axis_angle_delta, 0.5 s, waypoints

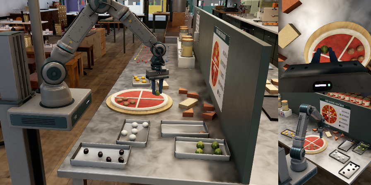R 540 159 87, 0 0 -100, -89 -45 0, 27. Base. Camera 607 -1195 564, -11 94 -34, 99 12 0

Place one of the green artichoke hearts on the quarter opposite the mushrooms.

position: -2.6 8.3 -3.3; rotation: 0.03 0.05 -1.00 7.4; gripper: 2.4
base: 0.0 0.0 0.0
